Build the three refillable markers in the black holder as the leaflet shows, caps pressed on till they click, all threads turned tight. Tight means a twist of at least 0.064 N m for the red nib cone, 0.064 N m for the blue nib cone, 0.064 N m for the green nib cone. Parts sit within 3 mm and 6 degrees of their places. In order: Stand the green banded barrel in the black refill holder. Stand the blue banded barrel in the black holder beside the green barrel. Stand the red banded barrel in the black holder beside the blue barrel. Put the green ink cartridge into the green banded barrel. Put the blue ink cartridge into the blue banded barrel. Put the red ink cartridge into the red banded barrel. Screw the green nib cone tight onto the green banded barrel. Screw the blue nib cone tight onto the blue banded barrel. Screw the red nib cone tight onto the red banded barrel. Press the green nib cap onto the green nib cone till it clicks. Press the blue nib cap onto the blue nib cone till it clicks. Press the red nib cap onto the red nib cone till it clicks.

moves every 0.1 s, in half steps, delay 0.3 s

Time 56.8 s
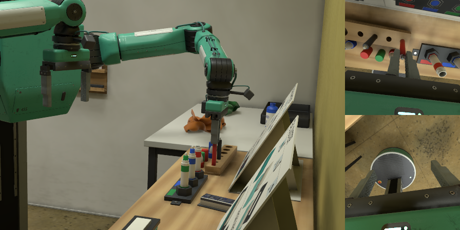C511 R437553550500600500441500419110e360512500 L535588617500600501471501404012e521513707

L456444434e492470436
L456460436
L462474446
L474494466
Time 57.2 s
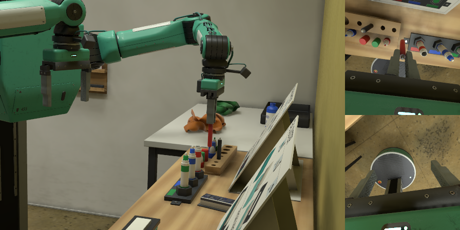C511 R437553550500600500441500419110e360511500 L529572609500600501471500404012e520505701

L486510484
L494510496
hold
hold
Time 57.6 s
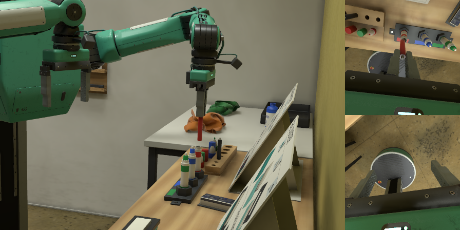C511 R437553550500600500441500419110e360512500 L521567597500600501471501404012e518502689

L500502504
L500506504
L500510504
L498512504
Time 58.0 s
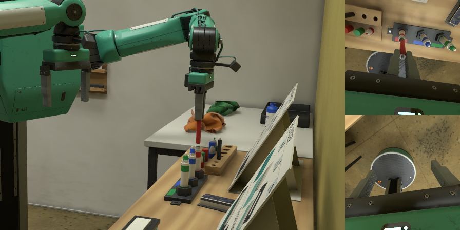C511 R437553550500600500441500419110e360512500 L521568596500600501471500404012e519503689

L498512502
L500510502
hold
L498500502498500498500
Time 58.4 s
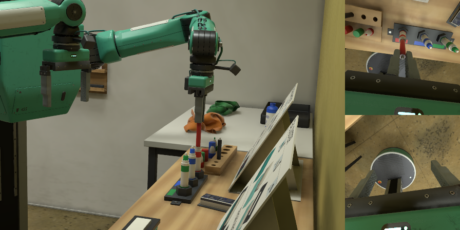C511 R437553550500600500441500419110e360512500 L521571597500600501471501404012e519504689

hold
hold
L500506502
L500516502
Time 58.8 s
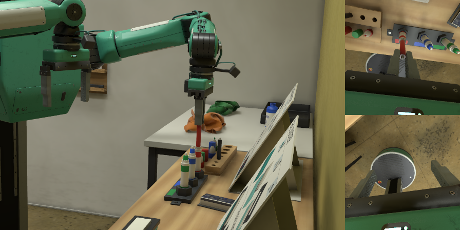C511 R437553550500600500441500419110e360512500 L521572596500600500471500404012e519505689

L500532502
L500544502e504520490
L498550502e504522488
L498548502e504522490
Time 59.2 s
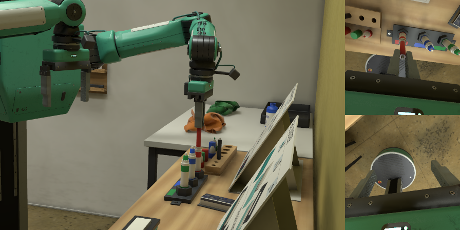C511 R437553550500600500441500419110e360512500 L521575596500600500471500404012e519506689

L498536502
L500522502
L500508500
L500502500500500500512
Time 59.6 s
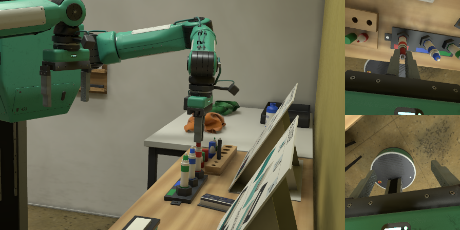C511 R437553550500600500441500419110e360512500 L521586597500600500471500404012e520510688

L498498502
L498498502
hold
L498496502
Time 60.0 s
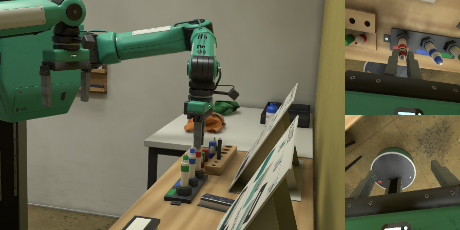C511 R437553550500600500441500419110e360511500 L521588596500600500471500404024e521512688

L498488502
L500474504500500500506
L500460510500506500500
L504454522500514500500
L510472550500520500500e500486544
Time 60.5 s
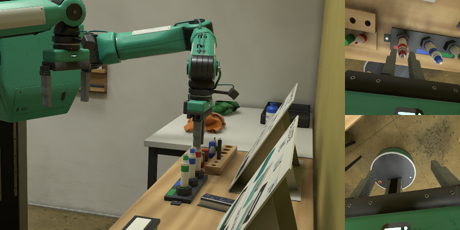C511 R437553550500600500441500419110e360511500 L521587597500600500471500404024e520511688

L518496576500522500500
L520508590500524500500
L522514594500526500500
L522516596500526500500
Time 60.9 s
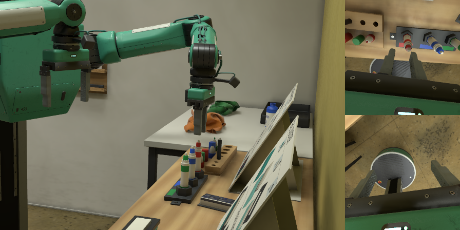C511 R437553550500600500441500419110e360512500 L523579604501600500460500408030e520508699

L522514596500524500500e490514586
L522514596502524500500e486512584
L522514596502526500500e482516584
L522514594500526500500e478520582
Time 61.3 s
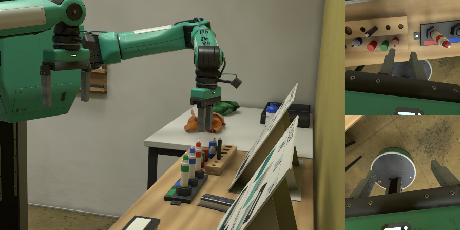C511 R437553550500600500441500419110e360512500 L527582622501600500445500417030e520511714

L522514594500526500500e474522580
L522514594500526500500e470522578
L520514594500526500500
L520514594502524500500
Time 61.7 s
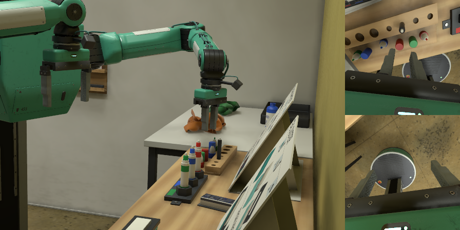C511 R437553550500600500441500419110e360512500 L532586643501600500430500429030e515515734

L520516592502524500500
L518522580500524500500
L516526568500522498500
L510526542500516498500
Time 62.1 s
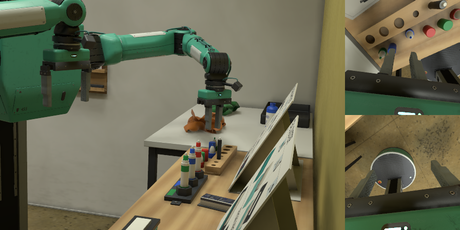C511 R437553550500600500441500419110e360512500 L537589665501600500417500444030e507520752

L502522516500510500500
L498512502502506500500
hold
hold
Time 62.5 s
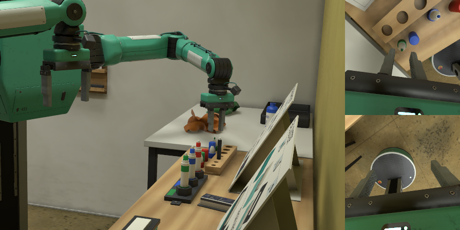C511 R437553551500600500441500419110e360512500 L540595679501600500409501458030e500525762

L498498500
hold
hold
hold
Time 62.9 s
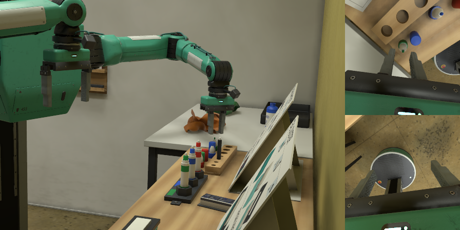C511 R437553551500600500441500419110e360512500 L541597679501600500408501461030e501525762

L496498498
hold
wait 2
L496504502
L496514504
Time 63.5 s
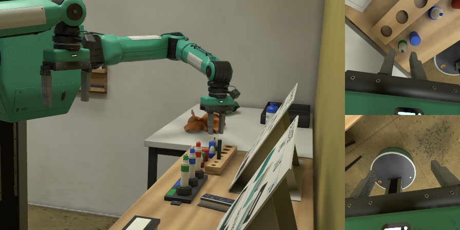C511 R437553550500600500441500419110e360512500 L540597679501600500408501460030e501525762

L496528504
L498540502498500500500e506502492
L498544500e508498488
L498544500e510500486
L498532498e508504490
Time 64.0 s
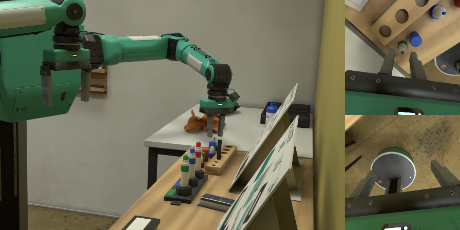C511 R437553550500600500441500419110e360512500 L540600680501600501408501460030e501526762

L498518498e506508494
L498506500e504502494
L498502502500500500487e504498494
Le502500498
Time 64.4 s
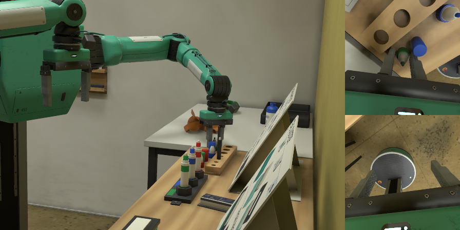C511 R438553550500600500441500419110e360512500 L540610680500600500408500461030e502526760

hold
hold
hold
hold
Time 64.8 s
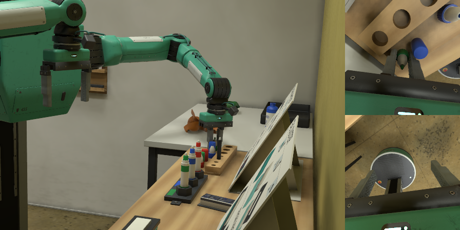C511 R437553550500600500441500419110e360512500 L540611680500600500408500461023e502527760

L498494500
L498484500
L498470500500498500500
L498444498500492500500
L496422494500484500500
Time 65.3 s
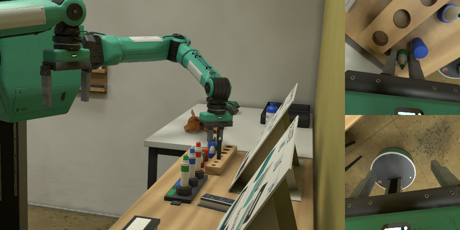C511 R438553550500600500441500419110e360512500 L540611680500600500408500461023e502527760

L490416472502464500500
L482424446502448500500
L478446420502446500500e540468438
L474470406500448502500e546468422
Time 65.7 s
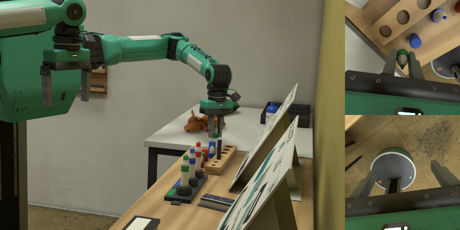C511 R437553551500600500441500419110e360512500 L540597678501600499413500451023e501525762

L474480400500450500500e544468418
L472484400500450500500
L472482402498452500500
L472482402498452500500
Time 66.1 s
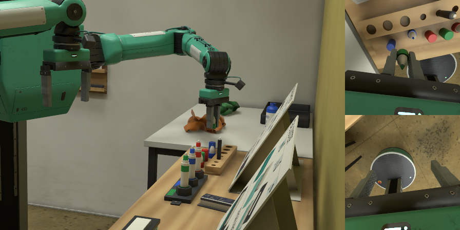C511 R438553550500600500441500419110e360512500 L535587657500600501443501418023e510518746

L472484400500450500500e528476402
L472484400500452500500e522476400
L474482400498454498500e516480402
L472482400498456500500e512486400
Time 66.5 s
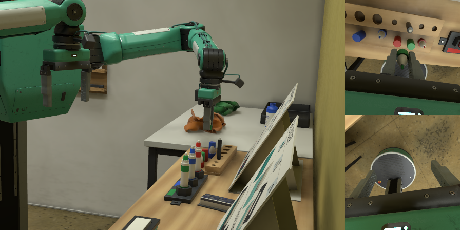C511 R437553550500600500441500419110e360512500 L530584638500600500472500404023e516514731

L474482402500462500500e506486398
L474484402500468500500e500488398
L474486402498470498500e494488398
L472486400498468498500
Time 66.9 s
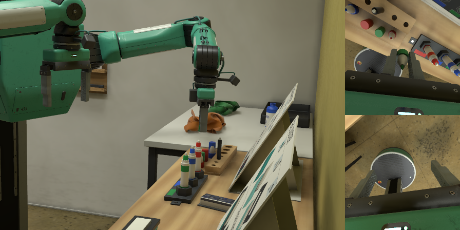C511 R437553550500600500441500419110e360511500 L524581615500600500507500400023e520509709

L472486400498464498500
L474490402498460500500
L474492402500456500500e472498398
L474494404500450500500e466498398
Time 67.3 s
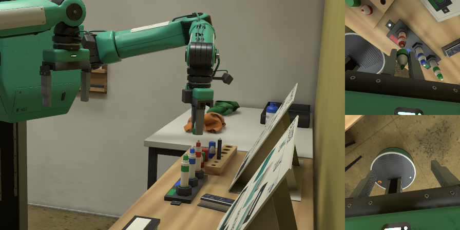C511 R437553550500600500441500419110e360512500 L519578593500600500531500405023e519506687

L476500408498440498500
L480508420498432498500
L486514448498436498500
L494516476498448500500
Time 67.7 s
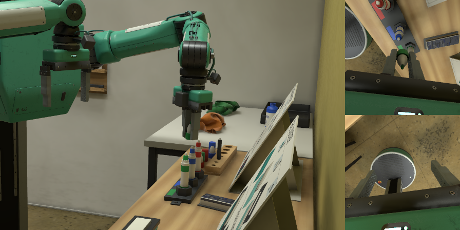C511 R437553550500600500441500419110e360512500 L513577570500600501563501423023e514506665

L500510494498468500500
hold
hold
hold
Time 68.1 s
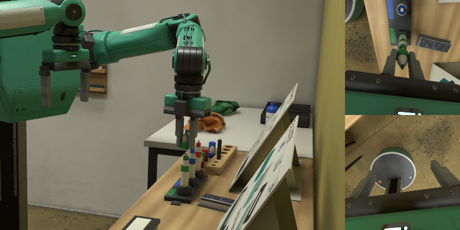C511 R437553550500600500441500419110e360512500 L511580560500600500590500457023e508508652

hold
hold
L500496506
Le498496498
L500498504
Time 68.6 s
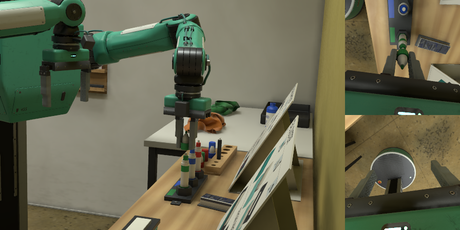C511 R437553550500600500441500419110e360512500 L511580560500600500591500458023e508508652

hold
hold
L500502504
L500504504
